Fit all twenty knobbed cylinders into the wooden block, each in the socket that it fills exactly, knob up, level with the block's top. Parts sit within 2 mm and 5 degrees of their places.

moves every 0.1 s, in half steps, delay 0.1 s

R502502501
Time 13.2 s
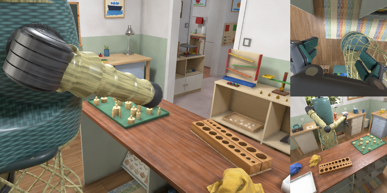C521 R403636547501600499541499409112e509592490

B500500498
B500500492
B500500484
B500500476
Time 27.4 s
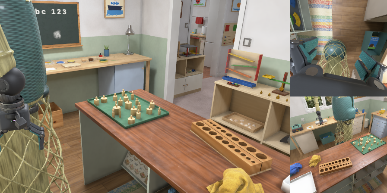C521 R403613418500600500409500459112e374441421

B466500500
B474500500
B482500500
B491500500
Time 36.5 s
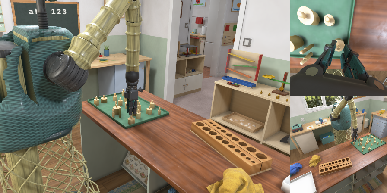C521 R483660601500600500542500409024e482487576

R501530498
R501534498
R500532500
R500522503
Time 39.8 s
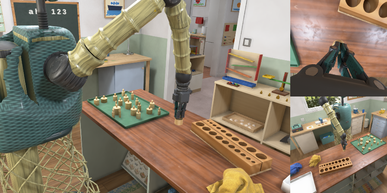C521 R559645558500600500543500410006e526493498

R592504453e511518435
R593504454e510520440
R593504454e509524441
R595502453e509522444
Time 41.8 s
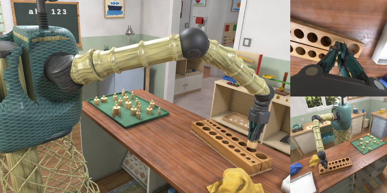C521 R640651513500600500543500410006e546535476

hold
hold
hold
hold
hold
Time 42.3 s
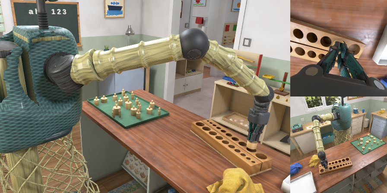C521 R640651513500600500543500410006e546535476

hold
R502504501
R503508497
R502510494
R502510494
R501510496
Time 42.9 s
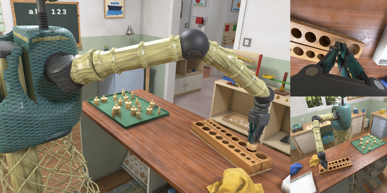C521 R641652512500600500543500410006e546536475

R501510498
R502510501
R502510501
R503510503
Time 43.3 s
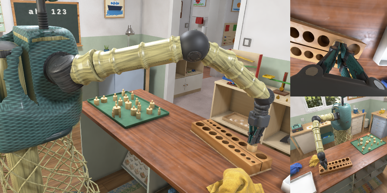C521 R640654511500600500543500410006e546537475

R502508504
R502508504
R502510501
R502512501
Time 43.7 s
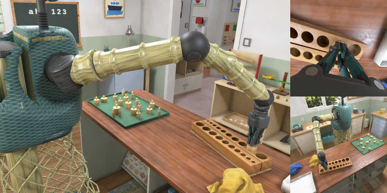C521 R640656511500600500543500410006e547538476

R503512503
R503512503
R503510503
R502510504
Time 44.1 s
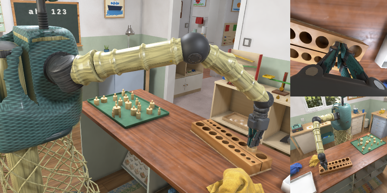C521 R640658511500600500543500410006e547539476

R502512501
R502514501
R503512503
R503512503
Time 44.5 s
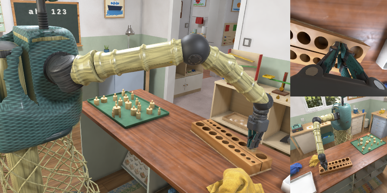C521 R640660511500600500543500410006e548540477

R503510503
R503512503
R502512501
R502512501
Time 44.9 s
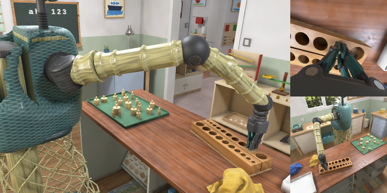C521 R640662511500600500543500410006e548541477

R502510501
hold
hold
R503504503500500500500
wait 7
R502504504500500500517
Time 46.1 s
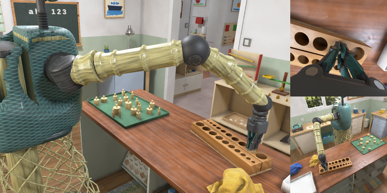C521 R640662511500600500543500410006e548541477

hold
hold
R502502501
hold
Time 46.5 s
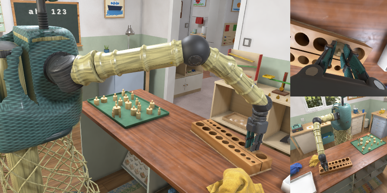C521 R640662512500600500543500410023e548541477

hold
hold
R503490503
R503474503
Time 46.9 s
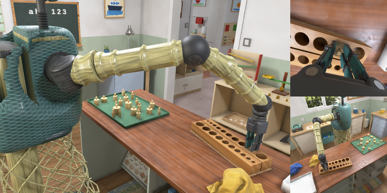C521 R640661512500600500543500410023e548540477

R500450503
R496436507
R484444521
R471464536
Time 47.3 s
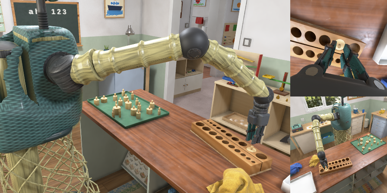C521 R639649513501600500543500410023e545532475

R454486556e478448489
R440498572
R432502581
R429502584
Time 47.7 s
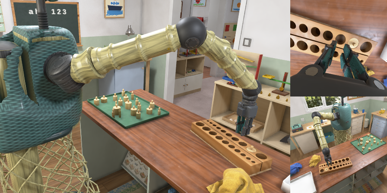C521 R626647528501600500543500410023e542523479

R426502584e480448523
R429500581e480452523
R429502581e479452530
R430504583e480454535
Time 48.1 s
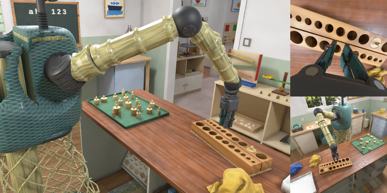C521 R610647546501600500543500410023e539515489

R429502584e479456540
R429502584e477456541
R429502581e477458544
R429502581e476460548
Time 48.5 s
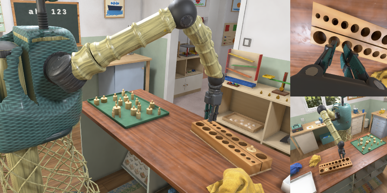C521 R596647562501600500543500410023e537510498

R430504583e474464551
R430504583e472464553
R429502581e471466554
R428502583e468466557
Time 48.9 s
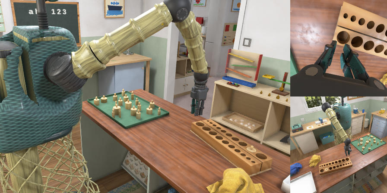C521 R579647580501600500543500410023e533504512

R430504583e467470559
R430504583e467472559
R429504581e464472559
R429502584e462474562
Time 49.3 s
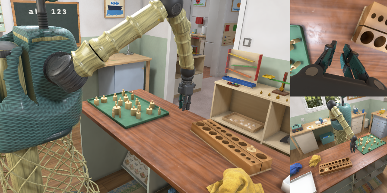C521 R561647600500600500543500410023e526500532

R430502583e460476561
R430504583e459478559
R430504583e456480560
R430502580e454482558
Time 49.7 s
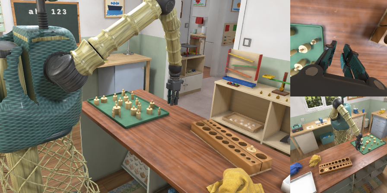C521 R547647616500600500543500410023e521499544

R434502575e457484553
R444506568e459486547
R455518554e469494542
R469534539e478504537
